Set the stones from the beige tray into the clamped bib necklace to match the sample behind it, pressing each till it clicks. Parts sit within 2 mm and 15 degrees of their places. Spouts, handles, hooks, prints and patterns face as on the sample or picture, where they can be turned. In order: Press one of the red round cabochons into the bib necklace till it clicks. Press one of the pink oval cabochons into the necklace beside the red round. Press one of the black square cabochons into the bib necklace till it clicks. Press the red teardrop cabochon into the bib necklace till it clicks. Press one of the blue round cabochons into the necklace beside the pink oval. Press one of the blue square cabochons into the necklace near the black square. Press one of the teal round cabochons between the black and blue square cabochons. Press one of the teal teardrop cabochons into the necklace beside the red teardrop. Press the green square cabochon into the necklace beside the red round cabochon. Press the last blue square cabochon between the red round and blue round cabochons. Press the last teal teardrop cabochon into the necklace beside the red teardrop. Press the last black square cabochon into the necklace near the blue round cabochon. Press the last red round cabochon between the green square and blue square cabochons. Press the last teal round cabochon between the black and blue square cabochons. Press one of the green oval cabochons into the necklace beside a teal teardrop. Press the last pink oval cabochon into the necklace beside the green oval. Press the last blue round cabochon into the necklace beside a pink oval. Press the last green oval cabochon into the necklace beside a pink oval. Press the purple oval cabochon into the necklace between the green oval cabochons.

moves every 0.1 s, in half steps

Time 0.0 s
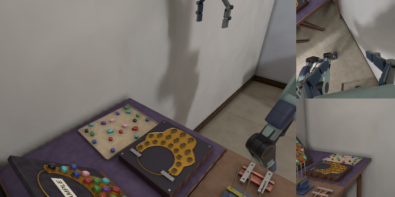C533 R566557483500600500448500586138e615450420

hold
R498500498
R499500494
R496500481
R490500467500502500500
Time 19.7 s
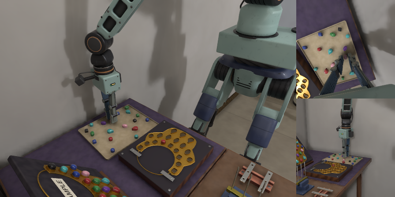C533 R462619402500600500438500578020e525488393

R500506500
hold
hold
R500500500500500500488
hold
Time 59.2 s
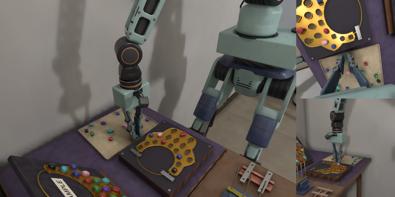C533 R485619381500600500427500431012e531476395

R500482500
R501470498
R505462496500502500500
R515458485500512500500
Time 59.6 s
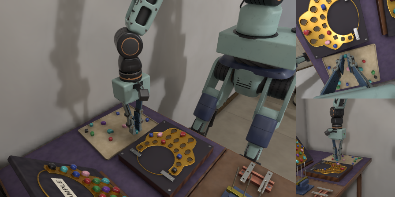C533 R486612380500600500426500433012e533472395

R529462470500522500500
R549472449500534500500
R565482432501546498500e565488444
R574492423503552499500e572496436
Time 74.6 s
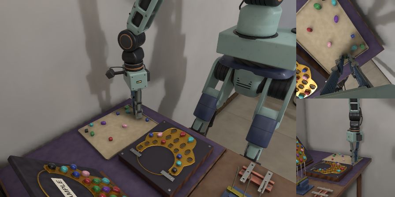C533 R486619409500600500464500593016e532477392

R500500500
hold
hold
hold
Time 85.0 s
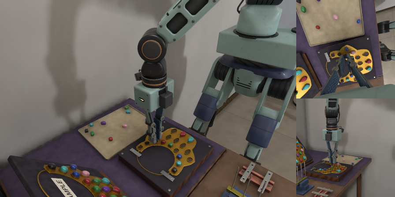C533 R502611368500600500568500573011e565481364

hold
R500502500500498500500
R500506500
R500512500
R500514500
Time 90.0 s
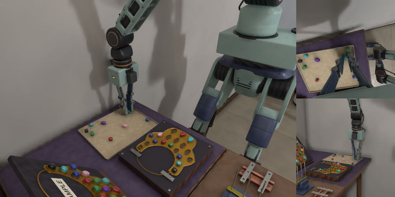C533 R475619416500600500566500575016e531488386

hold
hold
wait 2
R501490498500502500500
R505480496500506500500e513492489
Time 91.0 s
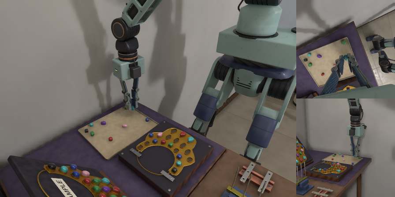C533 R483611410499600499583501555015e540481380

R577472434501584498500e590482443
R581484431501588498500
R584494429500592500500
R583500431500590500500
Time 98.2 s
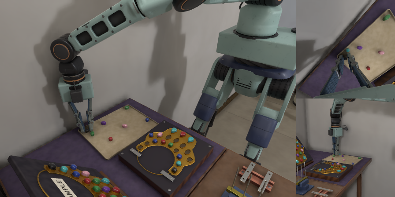C533 R442619390500600500596500526016e522513387

R510500503
R506500501
hold
R498502499
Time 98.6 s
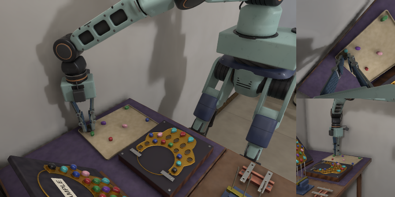C533 R443619390500600500596500526016e523512386

R498502499500500500491
hold
hold
hold
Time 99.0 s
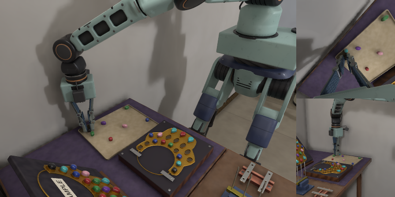C533 R443619390500600500596500526011e523512387

hold
hold
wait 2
R498492499
R501482498
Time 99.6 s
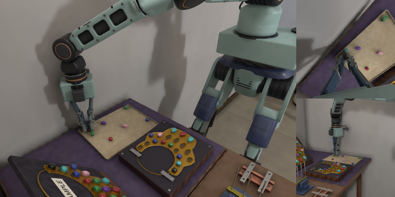C533 R443618390500600500597500526011e523512387

R510468494500496500500
R523460487500492500500
R545458474500484500500
R570462460501476498500e559444452
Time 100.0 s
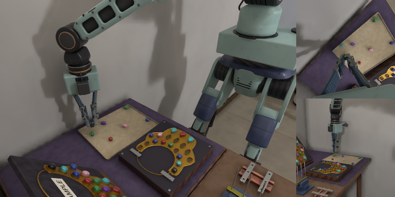C533 R450610386499600499594501535011e528503382

R588472449503470499500e571446445
R595482443503468499500e576450449
R599492443501466498500e574454457
R599500443501466498500
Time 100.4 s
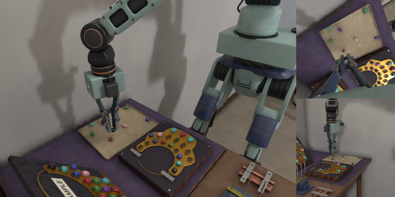C533 R471606374499600500583501556011e544491372

R597508444501468498500
R590516448501470498500
R570520460501476498500
R545518474501484498500
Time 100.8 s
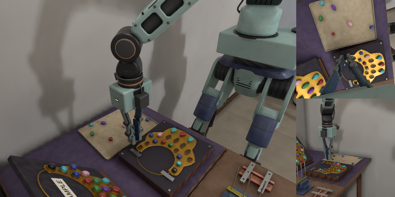C533 R488610364499600500570500572011e556486366

R525514486
R507506495498498499500
hold
hold
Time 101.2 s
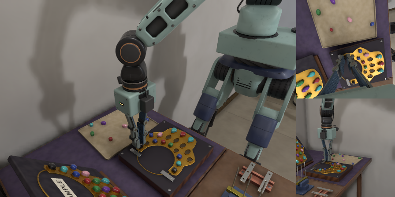C533 R490611363500600500568500573011e558485366

R500500500
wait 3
R499502502
R499504502500498500500
R499506502
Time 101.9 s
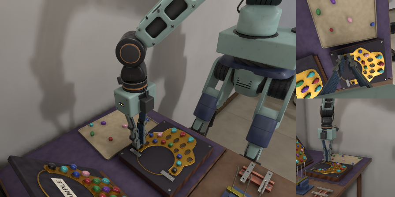C533 R489612363500600500568500574011e557486366

R500510500
R500516500
R500518500
R500518500e499518493
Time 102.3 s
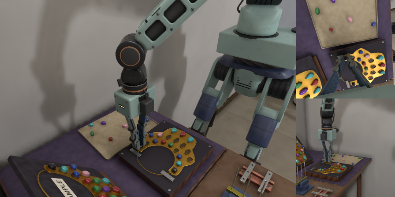C533 R489613363500600499568500574011e556487366

R500522500e502518492
R500524500e498516495
R500518500e499508497
R500512500e501504498
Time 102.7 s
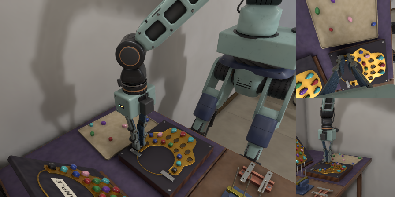C533 R489613363500600499568500574011e557488365

R500504500e503500499
R500498500e504496500
R500496500e502496501
Re500498500
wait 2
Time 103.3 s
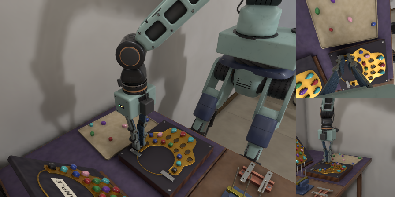C533 R489613363500600500568500574011e557487365

R500496500500500500510
R500496500500500500509
hold
hold
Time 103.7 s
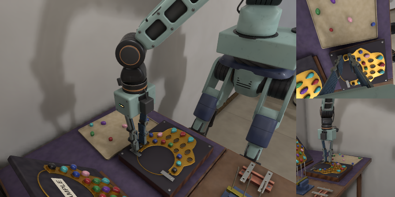C533 R489613363500600500568500574020e557487365

R500500500
R500494500
R496488503
R485482508
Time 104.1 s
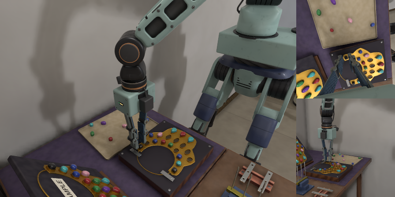C533 R489611363500600500568500574020e558486365

R468484519
R443498531
R426514543
R420522546
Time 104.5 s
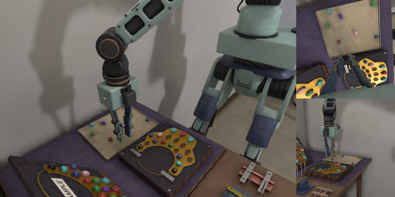C533 R476611371500600500568500574020e549489369

R422522545
R442520533
R462516521
R482508509
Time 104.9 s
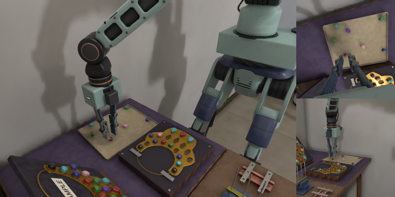C533 R465615377501600500568500574020e538496375

hold
R500502500
hold
hold
hold
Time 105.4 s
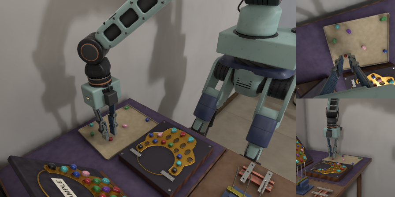C533 R464615377500600500568500574020e537497375

R500506500
R500512500
R500516500
R500518500e503514495
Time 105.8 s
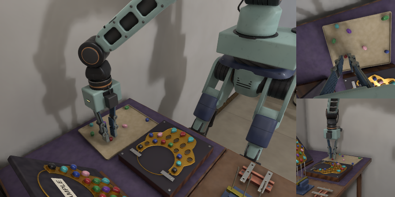C533 R464618377500600500568500574020e537498375

R500512500
R501506498
hold
R500502500500502500488
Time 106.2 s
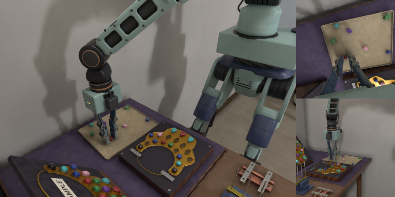C533 R464619377500600500568500574020e537500374

hold
R500500500500500500500
hold
hold
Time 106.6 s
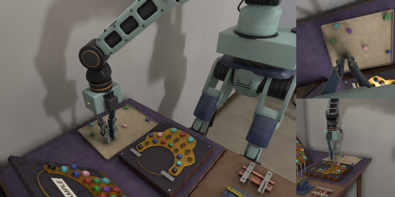C533 R464619377500600500568500573012e537500374

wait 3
R502492501
R504482500
R519470494
R537462485
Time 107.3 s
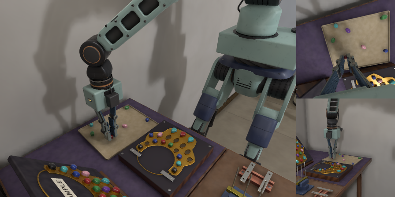C533 R466616377500600500568500573012e539496374

R562458476
R585462470
R597470465e580450472
R603480463
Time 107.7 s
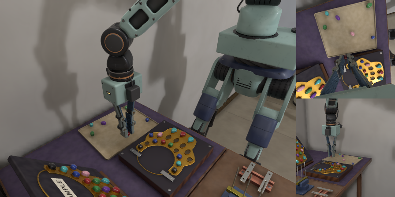C533 R483608371499600499568501573012e553484369

R602490465
R602498465
R600500464
R594502466e570480487
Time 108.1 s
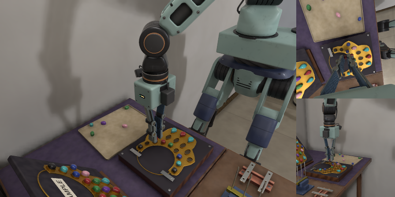C533 R505607363500600500568500573012e569476366

R575510473
R552518482
R528520490
R511518497
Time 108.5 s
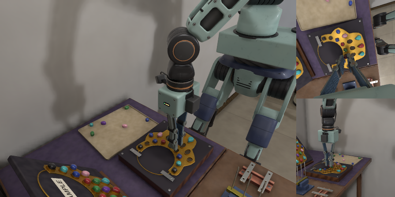C533 R517609358500600500568500573012e577476364

R501512498500500500500
R500508500
hold
R500500500
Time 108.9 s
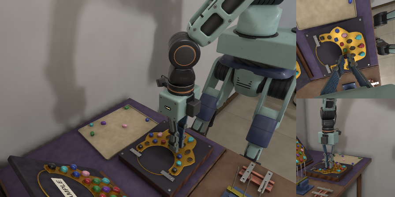C533 R517612358500600500568500573012e576477363

hold
hold
R500504500
R500506500
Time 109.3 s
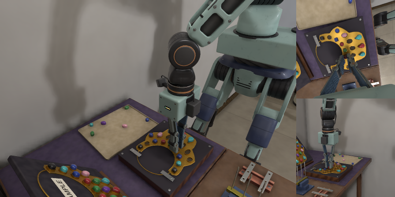C533 R517612358500600500568500573012e576477363

R500512500
R500514500
R500516500
R500518500
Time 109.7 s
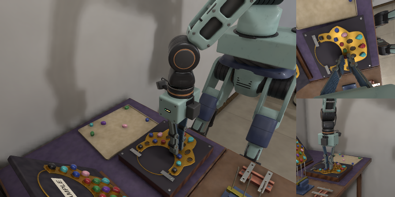C533 R517613358500600500568500573012e575478363

R500522500
hold
R500518500
R500510500
R500502500
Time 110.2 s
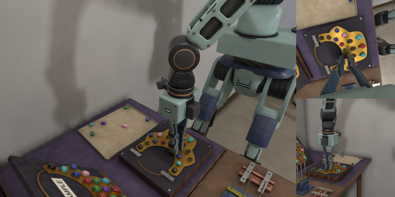C533 R517613358500600500568500573012e575478363

R500496500
hold
hold
R500494500500500500510
R500494500500500500505
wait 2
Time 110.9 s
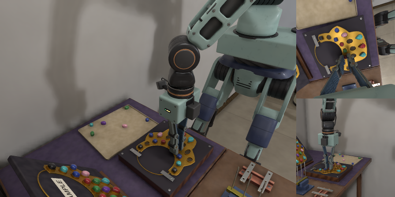C533 R517613358500600500568500573012e576478363

hold
hold
R500498500
hold
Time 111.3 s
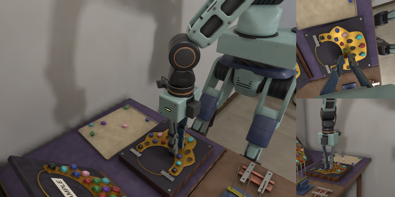C533 R517613358500600500568500573017e576477363

R499498502
R499490502
R488484505
R473480513
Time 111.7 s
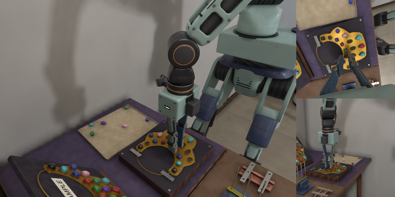C533 R516611358500600500568500573017e576476364

R450482526e471502508
R425490540e451514508
R408498547
R402500550
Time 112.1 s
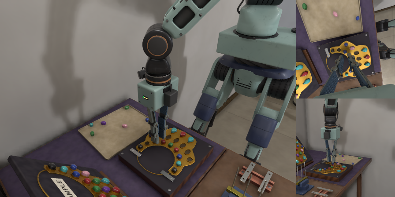C533 R502608366500600500568500573017e566478366

R401500552
R402500550
R400502550e429534524
R399502551e430540527
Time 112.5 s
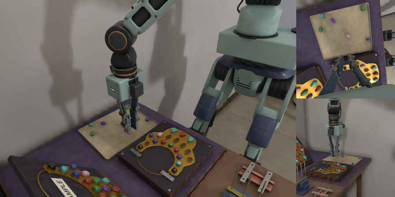C533 R480608377500600500568500573017e549485371

R399504551
R402510550
R402518550
R408524547
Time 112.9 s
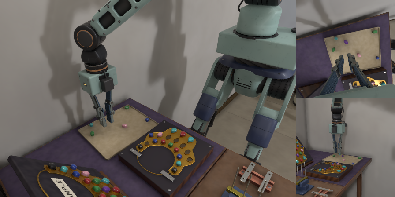C533 R458610388501600500568499573017e533495380

R423524539
R445520528
R465514516
R486508506
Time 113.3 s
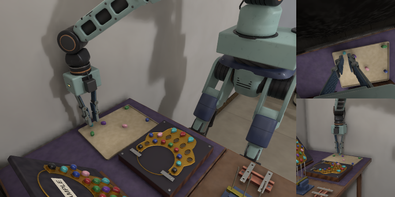C533 R446615395501600500568499573017e523504388

hold
hold
hold
hold
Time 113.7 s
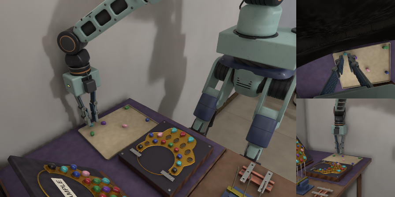C533 R445615395500600500568500573017e523504388

R498506499
R498512499
R500518500e497518496
R500518500
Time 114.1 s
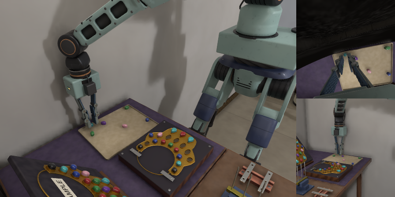C533 R445618395500600500568500573017e523506388

R500512500
R500506500
hold
R500502500500500500490
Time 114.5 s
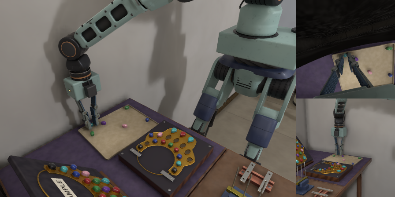C533 R445619395500600500568500573017e522508388

hold
hold
hold
hold
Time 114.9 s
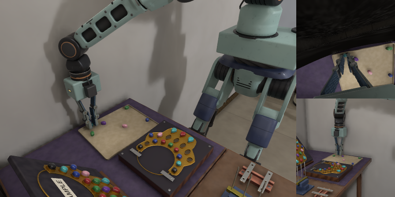C533 R445619395500600500568500573012e522508388

hold
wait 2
R500492500
R504484497500498500500
R515472492500492500500
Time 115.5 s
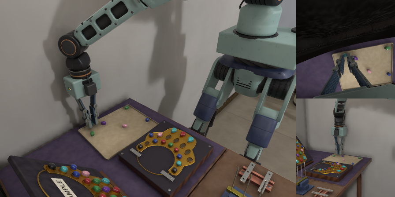C533 R446617395500600500567500574012e523506388

R531464484500486500500
R553460471500476500500
R572462461501466498500
R585468454501460498500
